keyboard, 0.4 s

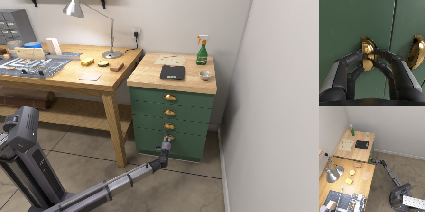R 71 1083 1069, 19 0 98, 0 -100 0, 11, tips 19 -17 146, 18 9 146, -18 10 146, -18 -10 145. Camera 1273, 0 58 81, 100 0 0

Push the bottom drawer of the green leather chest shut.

> d2 w9 x11 thumb 0 9 -7 index 0 -9 -12 middle 0 -11 -13 ring 0 10 -12
